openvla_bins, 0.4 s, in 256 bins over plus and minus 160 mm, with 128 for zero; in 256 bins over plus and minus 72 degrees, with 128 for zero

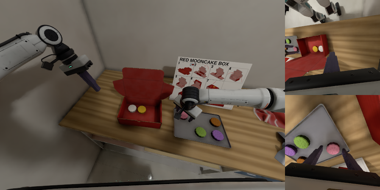R 261 124 599, 27 47 84, -61 -59 53, 80. L -242 -34 509, 34 66 67, -93 14 33, 0. Base. Head -2 48. Camera 1356, 0 -67 -74

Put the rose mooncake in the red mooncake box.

128 128 128 128 128 128 102 128 128 128 128 128 128 1 128 128 128 128 128
